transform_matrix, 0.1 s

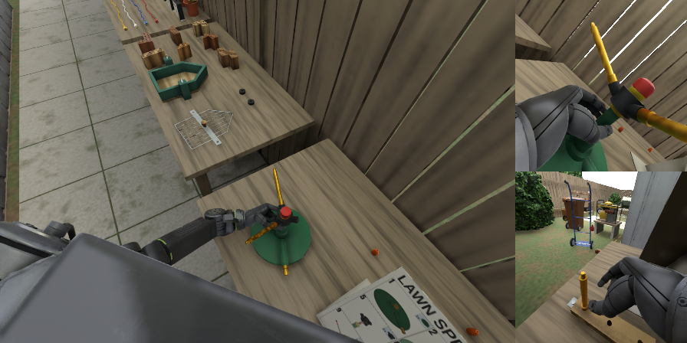R 75 -634 97, -30 -49 -82, -85 52 0, 16, tips 12 19 104, 13 59 106, 5 36 62, -9 34 55, -18 33 50. L 390 39 99, -19 -98 -4, -98 19 -1, 16, tips 13 -25 104, 20 -54 105, 5 -54 105, -9 -36 47, -18 -35 43. Base. Camera 119 21 769, 52 19 -83, 33 -94 0
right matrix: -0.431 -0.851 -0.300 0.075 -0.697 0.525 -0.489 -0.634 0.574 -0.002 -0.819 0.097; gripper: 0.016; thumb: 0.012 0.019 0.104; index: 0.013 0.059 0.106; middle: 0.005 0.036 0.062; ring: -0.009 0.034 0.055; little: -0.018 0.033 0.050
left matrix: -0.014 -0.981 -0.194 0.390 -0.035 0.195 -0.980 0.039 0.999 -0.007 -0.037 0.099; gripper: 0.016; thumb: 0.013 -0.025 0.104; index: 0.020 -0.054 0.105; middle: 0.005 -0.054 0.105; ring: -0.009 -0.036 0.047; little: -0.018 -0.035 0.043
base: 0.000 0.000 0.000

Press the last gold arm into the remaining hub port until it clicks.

right matrix: -0.426 -0.852 -0.304 0.066 -0.696 0.523 -0.492 -0.647 0.578 0.002 -0.816 0.074; gripper: 0.013; thumb: 0.012 0.021 0.104; index: 0.013 0.055 0.106; middle: 0.005 0.037 0.062; little: -0.017 0.033 0.049
left matrix: -0.013 -0.981 -0.194 0.389 -0.034 0.194 -0.980 0.040 0.999 -0.007 -0.036 0.099; gripper: 0.001; thumb: 0.015 -0.043 0.098; index: 0.018 -0.041 0.101; middle: 0.004 -0.045 0.102; ring: -0.009 -0.036 0.046
